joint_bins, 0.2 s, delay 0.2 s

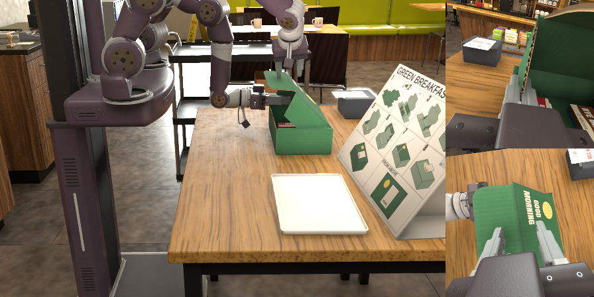R joints -9 25 18 86 -133 -50 65, 506 9 214, 8 58 -81, 99 1 10, 50. L joints -19 30 70 84 19 -91 1, 515 109 98, 100 0 -6, 0 -100 0, 6. Torso joints 684. Base. Camera 333 -1335 520, -2 92 -38, 100 2 -2

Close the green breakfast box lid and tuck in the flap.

127 118 146 133 164 152 78 123 128 128 128 128 128 128 128 1 128 128 128 128
